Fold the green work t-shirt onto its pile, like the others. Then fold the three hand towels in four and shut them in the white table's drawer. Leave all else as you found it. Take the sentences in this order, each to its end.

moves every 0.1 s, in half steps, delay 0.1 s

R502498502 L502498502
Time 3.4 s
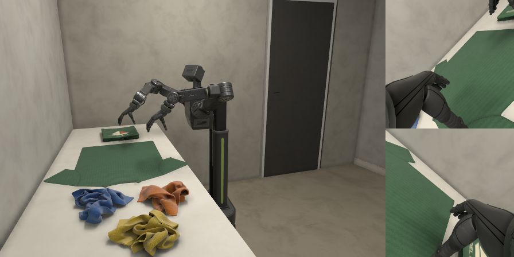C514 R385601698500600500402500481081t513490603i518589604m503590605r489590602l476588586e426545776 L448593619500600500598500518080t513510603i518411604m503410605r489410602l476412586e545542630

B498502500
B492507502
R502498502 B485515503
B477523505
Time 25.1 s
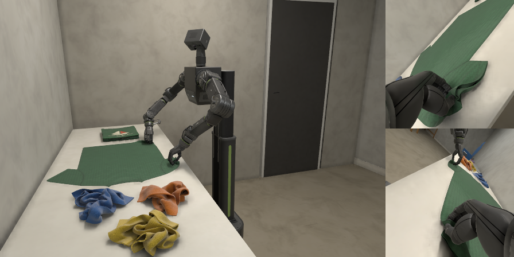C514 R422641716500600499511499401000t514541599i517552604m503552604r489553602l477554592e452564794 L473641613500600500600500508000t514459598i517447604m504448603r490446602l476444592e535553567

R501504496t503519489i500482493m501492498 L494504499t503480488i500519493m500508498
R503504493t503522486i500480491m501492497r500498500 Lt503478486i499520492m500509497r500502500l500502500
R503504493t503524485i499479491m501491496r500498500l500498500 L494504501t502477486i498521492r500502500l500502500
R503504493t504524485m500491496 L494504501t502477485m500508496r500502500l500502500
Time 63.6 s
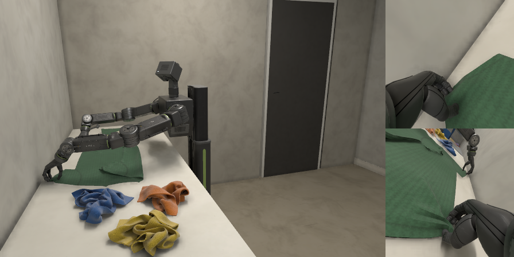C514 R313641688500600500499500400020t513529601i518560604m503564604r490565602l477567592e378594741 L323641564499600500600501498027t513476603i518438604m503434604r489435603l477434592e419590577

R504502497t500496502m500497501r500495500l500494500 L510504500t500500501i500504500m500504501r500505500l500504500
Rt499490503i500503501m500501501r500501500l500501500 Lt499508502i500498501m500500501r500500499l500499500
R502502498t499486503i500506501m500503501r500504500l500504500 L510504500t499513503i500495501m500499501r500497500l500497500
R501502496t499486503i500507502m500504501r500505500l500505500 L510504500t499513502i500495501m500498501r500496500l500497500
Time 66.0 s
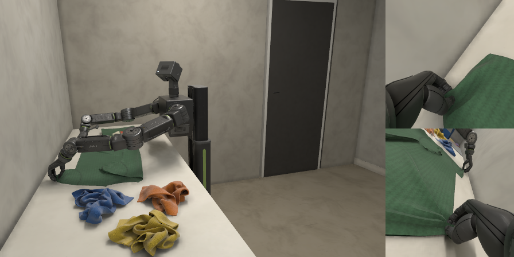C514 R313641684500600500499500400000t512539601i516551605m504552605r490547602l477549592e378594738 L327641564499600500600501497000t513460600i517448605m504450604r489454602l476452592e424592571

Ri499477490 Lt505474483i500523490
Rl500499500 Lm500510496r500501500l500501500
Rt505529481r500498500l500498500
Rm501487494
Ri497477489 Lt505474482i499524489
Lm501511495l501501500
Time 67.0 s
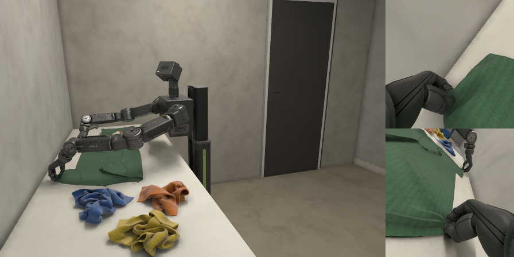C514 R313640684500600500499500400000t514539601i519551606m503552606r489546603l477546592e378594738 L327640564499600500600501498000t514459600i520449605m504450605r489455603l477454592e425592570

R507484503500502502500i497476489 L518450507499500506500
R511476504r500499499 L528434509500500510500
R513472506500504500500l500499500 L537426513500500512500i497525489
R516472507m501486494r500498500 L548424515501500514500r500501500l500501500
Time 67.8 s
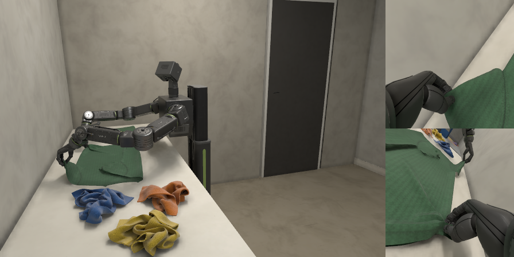C514 R317634685500600500496500400000t514539602i519551606m505551606r489544603l477545592e379593745 L339621568486599499599514498000t513459601i517448606m503451605r489456603l477455592e440588556

R520488506 L563466522503500514500r500501500l500501500e565488467
R515492505500502500500 L552476518502502510500e552488476
R513494504 L541484514502502508500i499527487m502512494
L526492509t505472480r500501499
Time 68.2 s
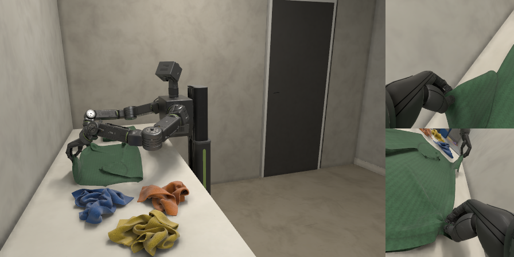C514 R319632686500600500495500400000t514539602i519551606m505551606r489543603l477545592e380593749 L348615571478598500597522498000t513459601i517448606m502451605r489457603l477456592e452586550

hold
hold
hold
hold
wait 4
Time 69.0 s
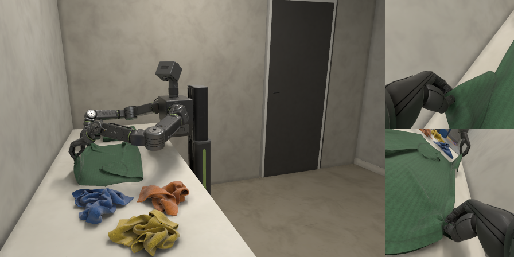C514 R320632686500600500495500400000t514539602i519551606m505551606r489543603l477545592e381593750 L351615572477597500597523497000t514459601i517448606m503451605r489457602l477456592e455586549

B496500500
B484500500
B469500500
B458500500
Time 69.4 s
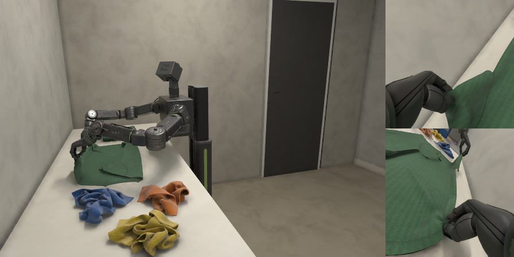C514 R323633687501600500495501400000t514539602i519551606m505551606r489543603l477545592e383593750 L353616573477597500597523498000t514459601i517448606m503451605r489457602l477456592e458586550

B457500500
Rl500499500 B465500500
B482500500
hold
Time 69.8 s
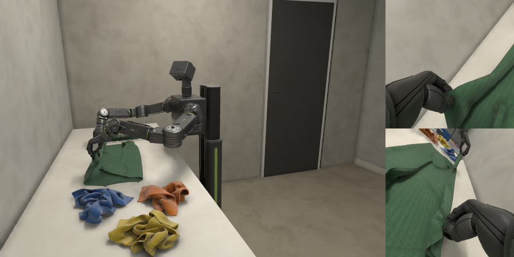C514 R341631693499600500495500400000t514539602i519551606m505552606r489543603l477545592e399593755 L372614578476597500597524497000t514459601i517448606m503451605r489457602l477456592e474586554

Rm499485493
hold
hold
Ri498474488 L511490504
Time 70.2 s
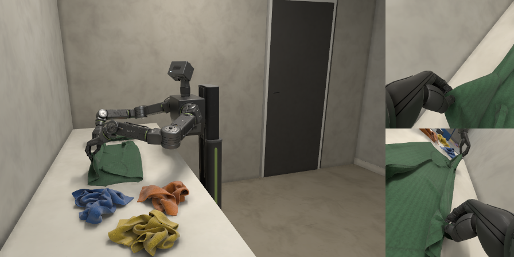C514 R339632692500600500495500400000t513539602i518552606m502552606r489543603l477544592e400593755 L369615577477597500597523497000t514459601i517448606m503451605r489457602l477456592e474586555

hold
hold
Ri499474487r500499500
Rt506531479
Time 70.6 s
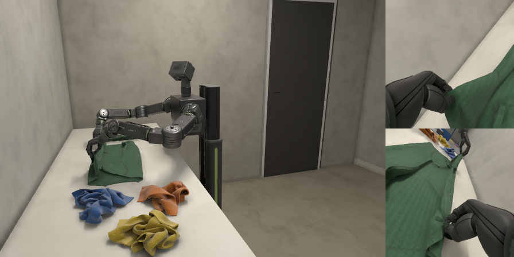C514 R339632692500600500495500400000t512539602i517551606m501551606r489543603l477544592e400593755 L370615578477597500597523497000t514459601i517448606m503451605r489457602l477456592e474586555

hold
hold
hold
Ri499473487 L511500504500500502500
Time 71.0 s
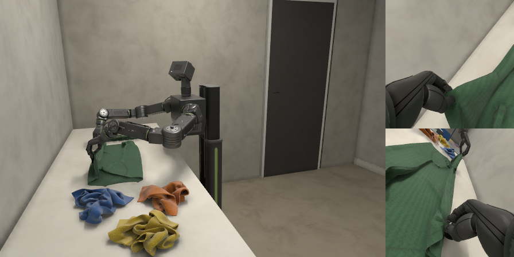C514 R340632692500600500495500400000t512540602i517552606m501551606r489542603l477544592e400593755 L370614578477597500597523497000t514459601i517448606m503451605r489457602l477456592e475586555

R502498502 L524500510501500504500
R505498503 L541502514500500508500
R507500505 L554504518500500512500
R507502505 L567512522501500514500
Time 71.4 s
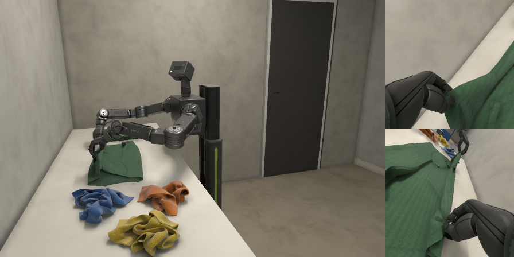C514 R340632692500600500495500400000t513540602i518552606m501551606r489542603l477544592e400593756 L374615579474597500596526498000t514459601i517448606m503451605r489457602l477456592e478586554

R507504505 L574518526503500516500
R507508505 L579528528503500514500
R509510504 L579538528500502512500
R509514504 L574550524500502510500
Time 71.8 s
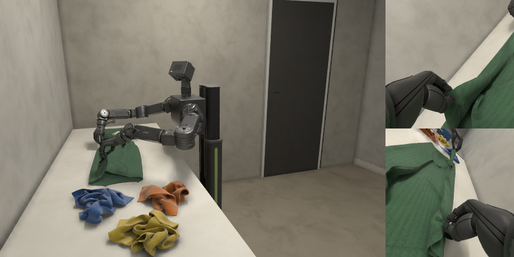C514 R341633693500600500495500400000t513540602i518552606m501551606r489542603l477544592e401593757 L386618583466594501594534498000t514459601i517448606m503451605r489457602l477456592e490586551

R509514504 L565558522500502510500
R507516505 L554560518
R505514505 L543556514501500504500
R505512503 L531546510
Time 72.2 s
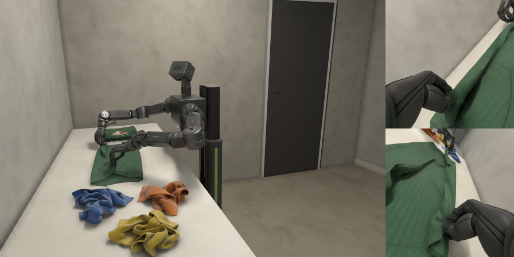C514 R342635693500600500495500400000t513540602i518552606m501551606r489542603l477544592e402594758 L396628586460592501592540497000t514459601i517448606m503451605r489457602l477456592e500587551

R503508504 L520536508500500502500
R502506502 L511522506
R502502502 L507510503
hold
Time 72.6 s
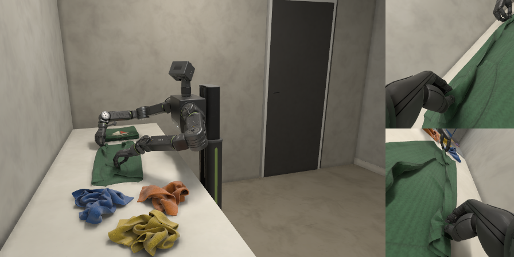C514 R342637694500600500495500400000t513540602i518552606m501551606r489542603l477544592e402595758 L399633587460591501591540498000t513459601i517448606m503451605r489457602l477456592e503588551

hold
hold
hold
hold
L500500500
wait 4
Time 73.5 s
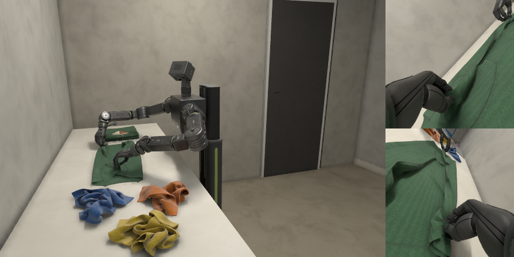C514 R342637694500600500495500400000t513540602i518552606m501551606r489542603l477544592e402595758 L399634587460591501591540498000t513459601i517448606m503451605r489457602l477456592e503588551

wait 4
R500498502500502500500t506530479i498474487 L507500503500506492500
R496498503t504520489i499480492m502489495r500502500l500502500 L509500504499512484500
Rt501500499i499492497m502496498r500507500l500506500 L511500506498518478500
R496498503t499491503i499497499m502498499 L512500508498518478500t505472481i499527488
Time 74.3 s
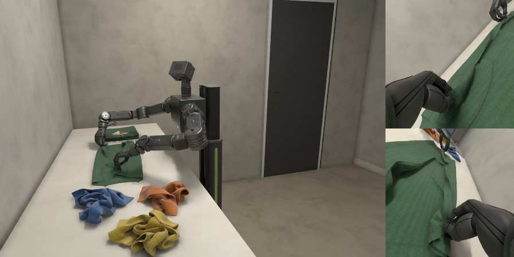C514 R342637694500600500494500400000t514539602i520551607m502551606r489543603l477545592e402595758 L400634587465593502593535494000t513459601i517448606m503451605r489457602l477456592e503587551

R497498505498500498500t499485503i498502499m501502499r501508499l500508500 L510498508499516482500t503480488i499522491m500509495r500499500l500499500
Rt499489502i499500499m501500499r500504499l500504500 L509498506499512486500t500497499i500511496m500503498r500495500l500495500
R499498504t500488500i499506499m500506499r500507500l500507500 L509498506498510490500t499512503i500501499m500498500r500492500l500492500
Rt500498500i500501500m500501500r500502500l500502500 L509498506498508492500t499513504i500503499m501500500r500494500l500495500
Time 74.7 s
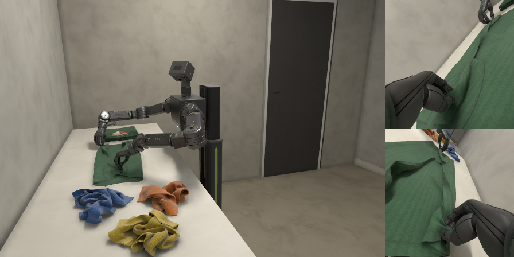C514 R341637694501600499494500400013t512526605i517551605m504551605r490551602l477553592e402595757 L401634589475597504596526485000t514460601i518448606m503451605r489455602l477453592e501585551

R498498502t500496499i500506500m500506500r500506500l500507500 L507498507498508492500t499518503i499497499m501494500r500492500l500494500
Rt500499500i500503501m500503501r500503500l500504500 L507498505498508492500t500508501i500498500m500498500r500497500l500497500
R498498502t500495500i500506500m500507500r500507500l500507500 L505498505498508492500t500507500i500493500m500493500r500493500l500493500
Rt500498500i500502500m500502500r500503500l500502500 L505498503499506494500t500500499i500498500m500499500r500498500l500497500
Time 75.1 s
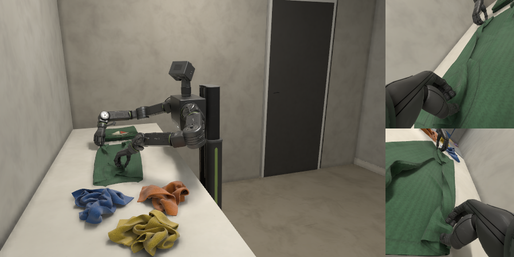C514 R340637695501600499494499400022t512522604i517557606m504557605r490557602l477559592e402595757 L403634589479598504596521481016t513476605i518448605m504447605r489447602l477447592e501585550

R500498502t500494500i500506500m500506500r500506500l500505500 L505500503499506494500t500505500i500493500m500494500r500493500l500493500
R501498504t500498500i500502500m500501500r500501500l500501500 L505498503498508492500t500501500i500498500m500498500r500498500l500498500
Rt500494500i500506500m500506500r500506500l500506500 L503498504498508492500t500507500i500493500m500493500r500493500l500493500
Rr500504500 L503498504498508492500
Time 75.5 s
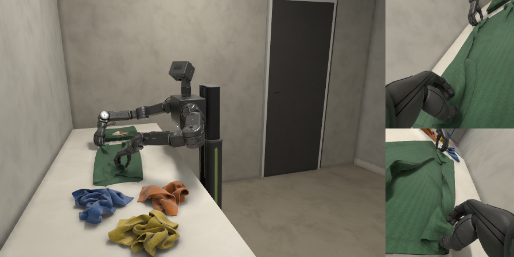C514 R340637695501600499494499400031t512517604i517561605m504561605r490562602l477563592e402595757 L403634590483599504596517477024t512479604i518442605m504442605r489442602l477441592e500585550

R502498502
hold
hold
hold
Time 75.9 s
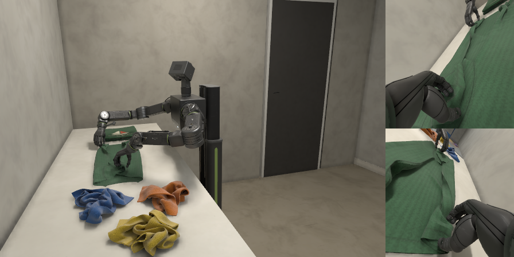C514 R340637695501600499494499400039t512514604i517565605m503565605r489566602l477567592e402595757 L404634590486599504595514474033t512483604i518438605m504438605r489437602l477436592e499585550

hold
R502492502t500499500i500501500r500501500 L507500505499504496500
R502484502500502502500t500498500i500502500m500501500r500502500l500502500 L516500509497508494500l500499500
R502472502 L528500517496516489500
R504462501502504502500t500498500i500502500m500502500r500502500l500502500 L537500523493522485500t500501500i500499500m500499500r500499500l500499500
R507452505502506502500m500502500 L550502529492528481500
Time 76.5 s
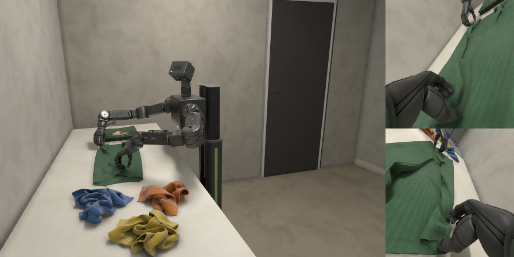C514 R340635695500600499493500400042t512512604i517567605m503566605r489567602l476569592e402594758 L406635591489599503595511470033t512484604i518438605m504438605r489437602l477435592e499584550

R511444506500508502500t500498500i500502500m500503500r500502500l500502500e502470522 L561502531490530480500
R523440512500510500500t501497500i500502500r500502500e508468533 L569500531490532480500
R534438520500512500500i500502500m500502500r500502500l500502500 L573494529491532483500t500502500i500499500m500499500r500499500l500498500
R548442525500512500500t500498500i500502500m500502500r500502500l501502500 L564482524493530485500
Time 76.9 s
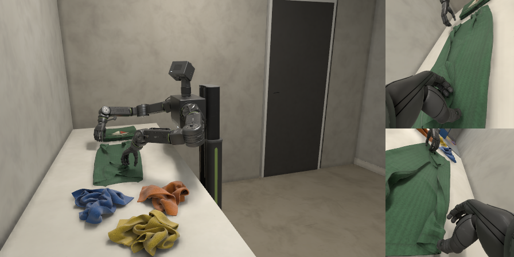C514 R341626696499600500489500401046t512510604i517569605m503569605r489569602l476571592e402590761 L415635596501600499589499454035t512484604i518437605m504437605r489436602l477435592e501583550

R554446528500512500500t500498500i500502500m500502500r500502500 L552466518494528489500t500503500i500498500m500498500r500498500l500497500
R559456529500510498500 L533452514497524493500i500498500m500498500
R561466529500510498500m500501500l500501500 L516442511497520494500i500498500m500498500r500498500l500498500
R558476527t500499500i500501500m500501500r500501500 L498436511500516498500i500498500
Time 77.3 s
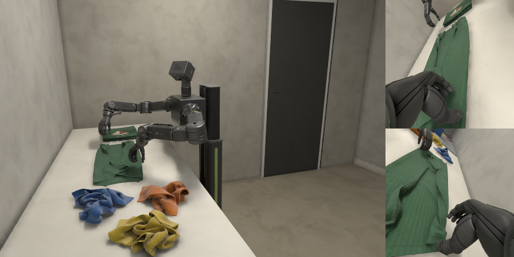C514 R350617700499600501482500402050t513508604i518571605m503571605r489571602l477573592e407586771 L424631599507600494580491441039t512487604i518435605m504435605r489435602l477432592e504580550

R556482524500506500500 L486434513500512500500t500501500m500498500r500498500l500499500
R549488521 L476438513502510500500e459496500
R542492518500504498500 L472444514502508502500t500501500i500499500l500499500e457494500
R533494514 L471454510502506502500
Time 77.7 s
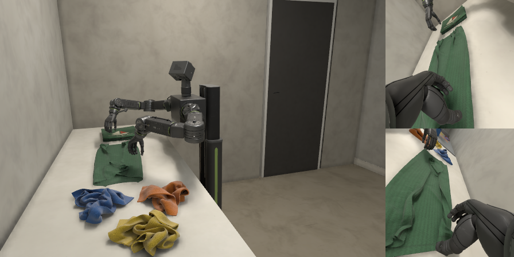C514 R359614704499600501478500402052t513507604i518571605m503572605r489572602l477574592e413584779 L423620601507600493575491434042t512488604i518433605m503433606r489433602l477431592e500579550

R524496510 L475464509500506502500
R515498505 L485478505
R509498502 L493490503500502500500
R504500501500500500500
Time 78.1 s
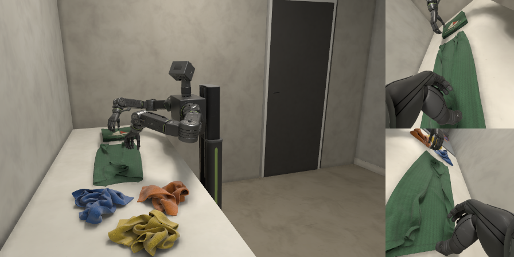C514 R363613706500600500477500403052t513507604i518571605m503572605r489572602l477574592e416584782 L418614602506600494572491432043t512488604i518433605m503432606r489432602l476430592e494578550

hold
L502498500
R502498500
L502500500
R502500500e498492498
Re500488500
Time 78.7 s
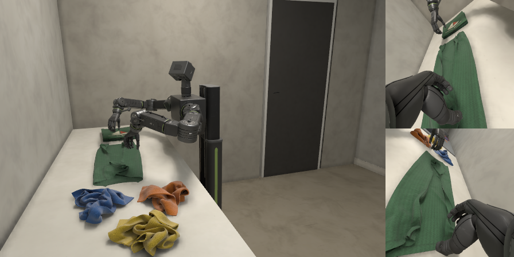C514 R363613706500600500477500403052t513507604i518571605m503572605r489572602l477574592e416584782 L418613602506600494572491431043t512488604i518433605m503432606r489432602l476430592e494578550

Re502484502 Le500488500
Re502484502 Le502482500
Re502480502 Le502478500
Re502476502 Le502474502
